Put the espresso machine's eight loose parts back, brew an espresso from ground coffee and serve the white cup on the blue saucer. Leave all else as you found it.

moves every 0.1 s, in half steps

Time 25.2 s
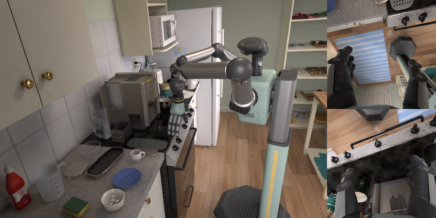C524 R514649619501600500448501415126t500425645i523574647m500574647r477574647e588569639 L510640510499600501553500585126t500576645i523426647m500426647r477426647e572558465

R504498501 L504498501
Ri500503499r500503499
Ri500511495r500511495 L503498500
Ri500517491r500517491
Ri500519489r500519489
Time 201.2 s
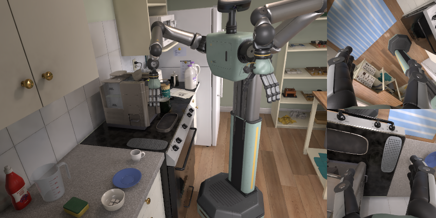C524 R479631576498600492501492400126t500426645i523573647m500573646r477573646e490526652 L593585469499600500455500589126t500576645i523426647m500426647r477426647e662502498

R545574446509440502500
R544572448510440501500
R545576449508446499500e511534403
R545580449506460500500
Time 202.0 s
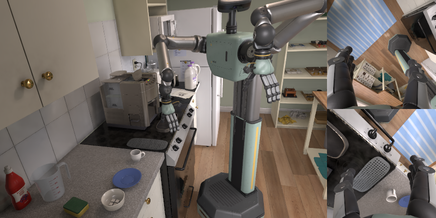C524 R496662554501600500549500413126t500426645i523573647m500573646r477573646e493545617 L593585469499600500455500589126t500576645i523426647m500426647r477426647e662502498

R517530483499500501500
hold
R501500501
hold
hold
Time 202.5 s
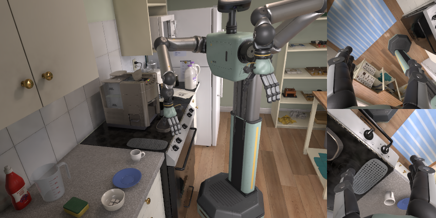C524 R498665552500600500549500413126t500426645i523573647m500573646r477573646e494548613 L593585469499600500455500589126t500576645i523426647m500426647r477426647e662502498

hold
hold
R499498504
R498498506
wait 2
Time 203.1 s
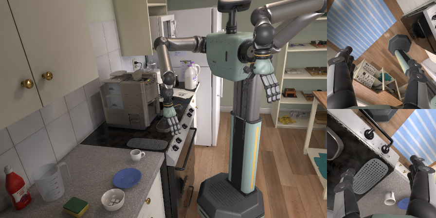C524 R497665553500600500549500413126t500426645i523573647m500573646r477573646e494548614 L593585469499600500455500589126t500576645i523426647m500426647r477426647e662502498

hold
B503504495
B511513481
B521525464
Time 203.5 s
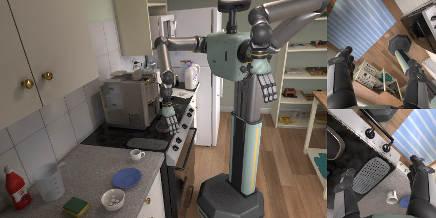C524 R495664554500600499546500411126t500426645i523573647m500573646r477573646e494548613 L587584467499600499459500591126t500576645i523426647m500426647r477426647e659502494

B529534451
R495504490 B533540443
B535541441
B531536448
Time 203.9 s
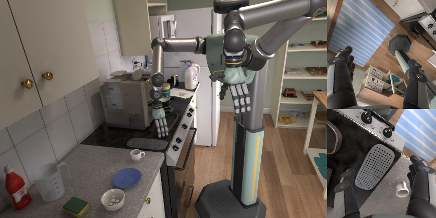C524 R480666551500600500530500405126t500426645i523573647m500573646r477573646e490548612 L555586448500600501475499597126t500576645i523426647m500426647r477426647e633502467

B524527460
B513516476
B505507488
B505511485
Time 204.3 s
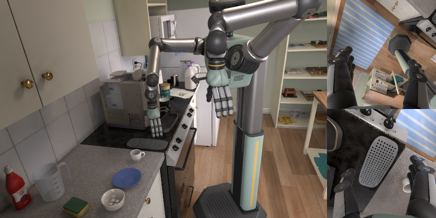C524 R474665553500600500524500403126t500426645i523573647m500573646r477573646e488547613 L543585446500600500481500598126t500576645i523426647m500426647r477426647e620502456

B510523471
B516536456
B520543448
B523547443
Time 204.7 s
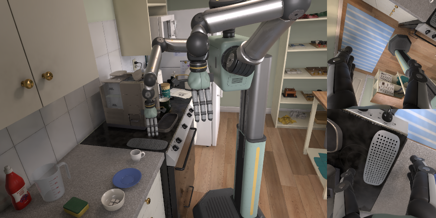C524 R468665553500600500510500401126t500426645i523573647m500573646r477573646e490548610 L522585438499600500495500600126t500576645i523426647m500426647r477426647e600502440

B522544447
B517537455
B511525468
B506514486
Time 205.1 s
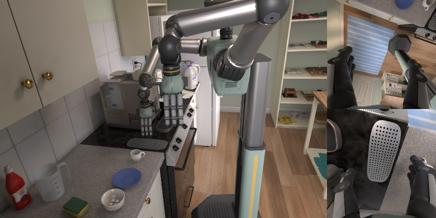C524 R463664557500600499498499400126t500426645i523573647m500573646r477573646e491548609 L503583437499600500507500600126t500576645i523426647m500426647r477426647e577502425

B503510492
B502517483
B504529468
B507539456
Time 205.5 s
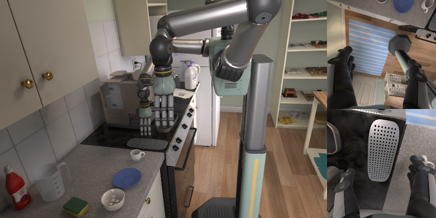C524 R462664555500600500491500400126t500426645i523573647m500573646r477573646e492549605 L493584432499600500514500599126t500576645i523426647m500426647r477426647e567502418

B508544448
B509545445
B508543448
B506537457
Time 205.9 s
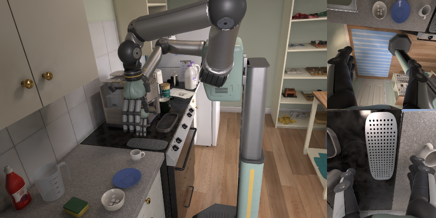C524 R458665557500600499475500403126t500426645i523573647m500573646r477573646e497548600 L469584431500600500530500596126t500576645i523426647m500426647r477426647e543503403

B504526469
B502513484
hold
hold
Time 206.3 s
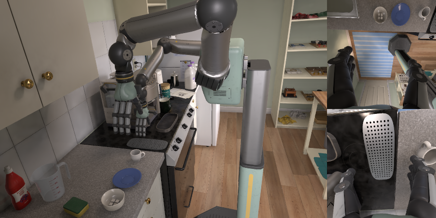C524 R458665556500600500471500404126t500426645i523573647m500573646r477573646e499548598 L464584430499600500533500594126t500576645i523426647m500426647r477426647e533503398

hold
hold
hold
hold
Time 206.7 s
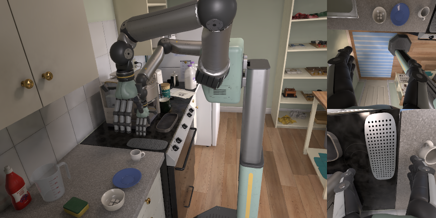C524 R459665557500600500471500404126t500426645i523573647m500573646r477573646e499548598 L464584430499600500533500594126t500576645i523426647m500426647r477426647e533503399

hold
hold
hold
R503506500 L504502498
